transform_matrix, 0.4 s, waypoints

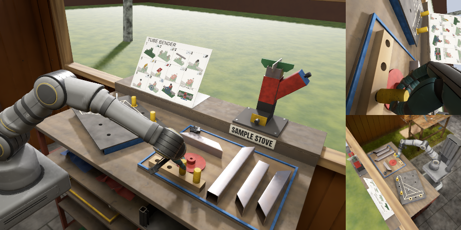R 398 -414 77, 37 -30 -88, 64 77 1, 19, tips 13 25 104, 18 56 105, 4 55 105. Base. Camera -132 -738 604, 72 50 -48, 59 -80 4
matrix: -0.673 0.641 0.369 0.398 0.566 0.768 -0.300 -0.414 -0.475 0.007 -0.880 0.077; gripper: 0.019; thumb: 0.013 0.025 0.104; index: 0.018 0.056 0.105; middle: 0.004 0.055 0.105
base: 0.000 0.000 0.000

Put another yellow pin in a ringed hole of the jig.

matrix: -0.676 0.641 0.365 0.405 0.562 0.768 -0.307 -0.394 -0.477 -0.002 -0.879 0.134; gripper: 0.003; thumb: 0.014 0.038 0.100; index: 0.017 0.047 0.102; middle: 0.004 0.053 0.104
